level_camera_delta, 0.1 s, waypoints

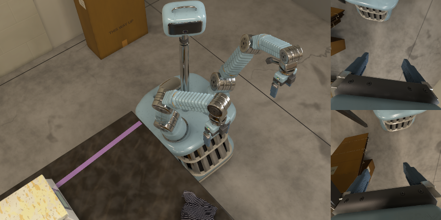R 138 1364 864, 0 100 0, 78 0 62, 94. L 457 1365 1115, 0 100 0, 79 0 62, 94. Camera 2250, -5 80 60, 100 6 0

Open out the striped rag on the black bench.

R500476500500500500500 L500475500500500500500
